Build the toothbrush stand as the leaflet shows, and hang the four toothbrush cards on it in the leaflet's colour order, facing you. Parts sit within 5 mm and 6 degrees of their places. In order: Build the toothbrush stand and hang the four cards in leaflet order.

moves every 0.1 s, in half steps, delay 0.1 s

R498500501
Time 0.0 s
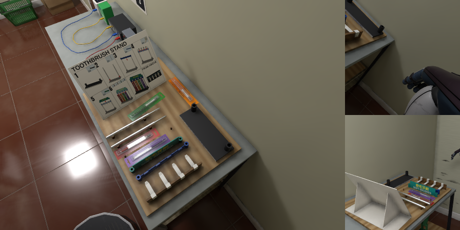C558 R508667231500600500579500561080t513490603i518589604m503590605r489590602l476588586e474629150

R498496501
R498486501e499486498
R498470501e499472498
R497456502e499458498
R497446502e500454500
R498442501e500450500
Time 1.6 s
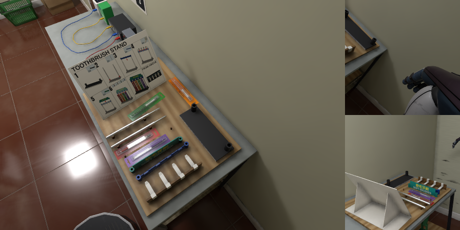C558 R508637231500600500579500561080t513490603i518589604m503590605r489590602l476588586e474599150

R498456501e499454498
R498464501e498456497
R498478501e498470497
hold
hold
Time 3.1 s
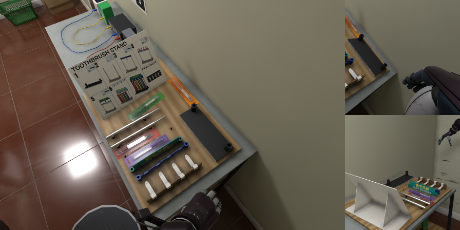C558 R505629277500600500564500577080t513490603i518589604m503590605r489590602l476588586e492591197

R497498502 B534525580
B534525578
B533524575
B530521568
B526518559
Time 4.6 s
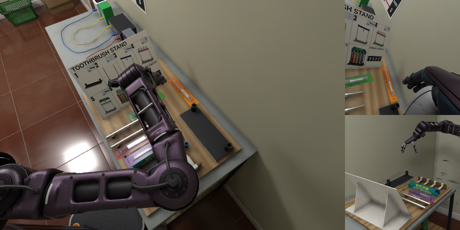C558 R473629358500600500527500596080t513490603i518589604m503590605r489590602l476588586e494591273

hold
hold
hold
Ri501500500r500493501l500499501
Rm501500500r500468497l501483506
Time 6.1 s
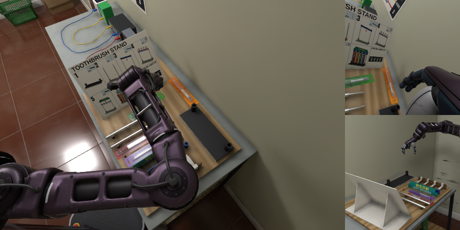C558 R472632358503600502521497598062t513502605i520575605m505578605r492534556l482533550e495592273

R463562495509464485500t500511500i500495500m500488500
R461570495509462485500t500505500i500495500m500495500
R459578496507460486500t500504500i500497500m500496500
R457586497502460489500t500507499i500495499m500496499r500500499
R453596497496460491500t500502500i500498500m500498500
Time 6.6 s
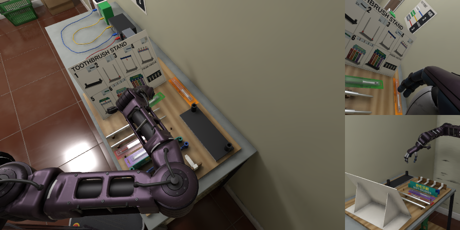C558 R464649357513599510489491599040t513513605i520566605m505566605r492534556l482533550e494597272

R451604498492460491500t501510499i500494500m500494499r500500499l500500499
R448610498487462494500t500498500i500501500m500501500r500500501l501500500e492530550
R450612499479464497500r500500501
R450614499473468499500i500503500l500500501
R452614500469472501500
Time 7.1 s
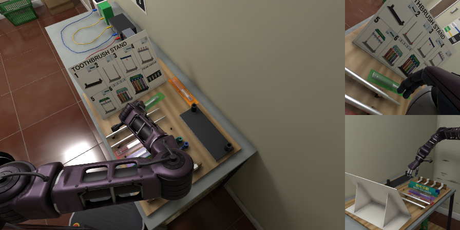C558 R452675356515599502460505591039t513514604i520565605m505565605r492534556l482533550e492605285

R455606501469476501500
R461594502471480502500
R467576500475486502500e470524565
R474558500479490501500
R484534501486494500500
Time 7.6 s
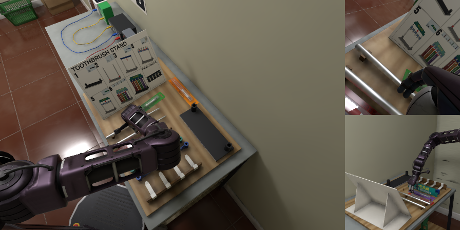C558 R444696356515597482446523581040t513513604i520566605m505566605r492534556l482533550e485612301

R493516500
R497502499
hold
hold
hold
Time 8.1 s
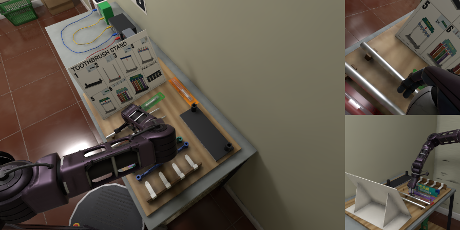C558 R443698356515597479445526580040t513513604i520566605m505566605r492534556l482533550e484613303

hold
R496498498
hold
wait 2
R497530502t500505500i500495500m500496500
R497558502501500502500
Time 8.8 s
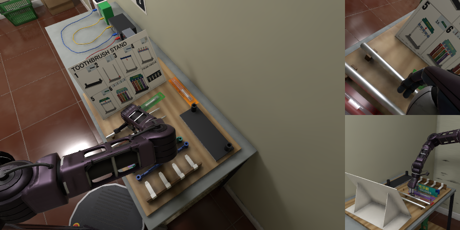C558 R443698356515597479445526580039t513513604i520565605m505566605r492534556l482533550e484613304

R497562502t500505500i500495500m500496500
R498538501t500504500i500495500m500496500
R497516499t500504500i500495500m500496500
Ri500495500m500496500
R499500498t500504500i500495500m500496500
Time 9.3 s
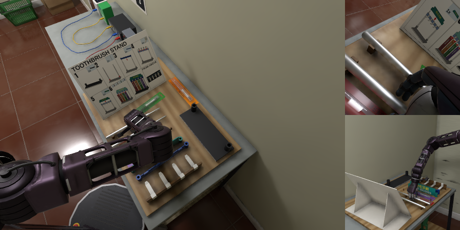C558 R443708356514597479445525580025t513520604i520557605m505559605r492534556l482533551e481619305

Rt500504500i500495500m500496500
Rt500504500i500495500m500496500
Rt500504500i500495500m500496500
Rt500504500i500499500m500496500
Rt500504500m500496500
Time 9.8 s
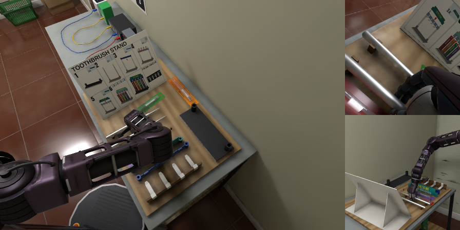C558 R443708356514597479445525580014t513525605i520551606m505553605r492534556l482533551e481619305

Rt500499500m500498500
Rt500505499i499494499m500498499r500500499l500500499
Rt501511496i499491497m500495497r500500497l501500498
Rt501516495i498490497m500493497
R497494499l501500498
R497490499t501514495r500500498l501500498
R497480499r500500498
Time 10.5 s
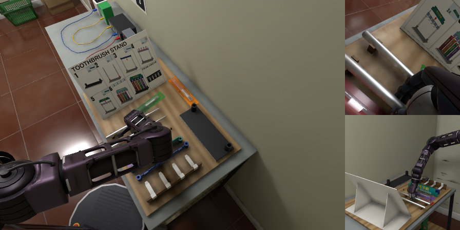C558 R443708356514597479445525580011t513527604i520551606m506551605r492534553l483533548e481618305

R497476499i499491497r500500498l500500498
R497482499
R497490499r500500498l500500498
hold
hold
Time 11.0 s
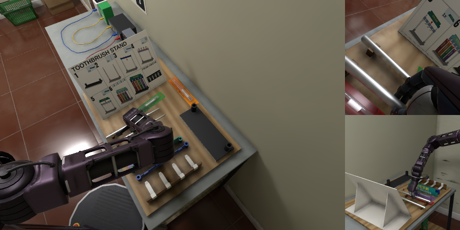C558 R443704356514597479445525580011t513527604i520550606m506551605r492534550l482533545e482617304

Rm499494497r500501498l500501499
R501488497501500497500
R508466495504500495500
R526444488512502490500
R547432477520504482500r500501499l500501499
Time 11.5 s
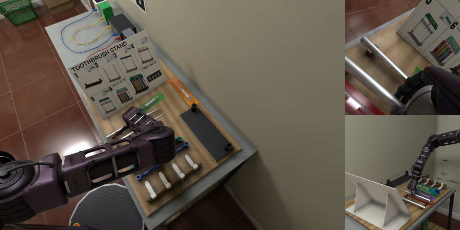C558 R445699356517597482446525581011t512527604i520550606m505551605r492535548l482534544e485614301

R564426470527504475500
R571422466529504471500
R572422467531506470500
R570424469531506470500
R572426467530506469500
